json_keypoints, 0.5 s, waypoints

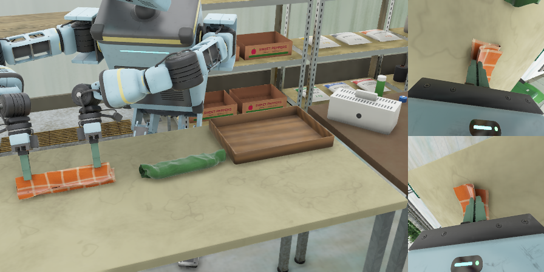R 611 -246 30, 44 24 -87, -77 -40 -50, 2. L 517 -71 29, 44 21 -87, 78 39 49, 2. Base. Camera 1588 417 757, -86 -13 -49, -15 99 0
{"right": {"points": [558.3, -274.7, 133.7, 619.1, -241.9, 35.0, 602.3, -250.6, 24.2]}, "left": {"points": [463.6, -96.4, 134.0, 525.3, -66.9, 34.7, 508.2, -75.4, 24.0]}, "base": [0.0, 0.0, 0.000]}

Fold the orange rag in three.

{"right": {"points": [556.3, -276.3, 131.2, 627.5, -239.1, 39.2, 592.3, -257.0, 16.0]}, "left": {"points": [461.3, -95.4, 131.9, 532.6, -61.3, 38.8, 496.9, -79.2, 16.2]}}
